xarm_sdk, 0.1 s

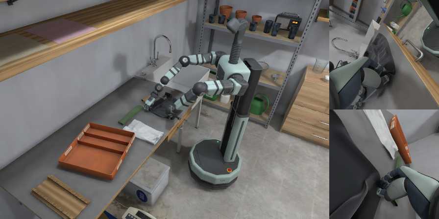R 670 -29 863, 17 -13 -98, 71 70 3, 8, tips 13 28 103, 17 47 104, 4 50 104, -10 49 103. L 509 92 862, 16 -14 -98, 38 92 -7, 0, tips 13 -39 100, 15 -49 104, 3 -48 103, -10 -47 102. Base. Camera 740 1450 2039, -11 -78 -62, -99 11 3
right.set_servo_cartesian([669.8, -29.2, 862.6, 178.5, 12.4, 134.3])
right.set_gripper_position(79)
right.move_thumb(12.9, 28.2, 102.8)
right.move_index(17.5, 46.8, 103.6)
right.move_middle(3.6, 49.8, 104.2)
right.move_ring(-10.5, 49.0, 102.7)
left.set_servo_cartesian([508.6, 91.8, 861.7, -176.0, 11.4, 158.7])
left.set_gripper_position(0)
left.move_thumb(13.0, -39.0, 100.0)
left.move_index(15.1, -48.9, 103.9)
left.move_middle(3.3, -47.9, 103.3)
left.move_ring(-10.5, -47.3, 102.4)
base.move(0.0, 0.0, 0.0)

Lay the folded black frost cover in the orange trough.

right.set_servo_cartesian([669.9, -30.9, 859.4, 178.0, 12.4, 134.8])
right.set_gripper_position(0)
right.move_thumb(16.9, 57.2, 87.3)
right.move_index(16.7, 30.5, 96.1)
right.move_middle(3.6, 40.2, 100.1)
right.move_ring(-10.4, 45.2, 102.6)
left.set_servo_cartesian([507.6, 89.4, 858.7, -176.1, 11.2, 158.7])
left.move_thumb(17.4, -60.6, 87.1)
left.move_index(16.5, -30.6, 96.0)
left.move_middle(3.6, -41.4, 100.4)
left.move_ring(-10.5, -46.3, 102.4)
base.move(0.1, 0.0, 0.0)
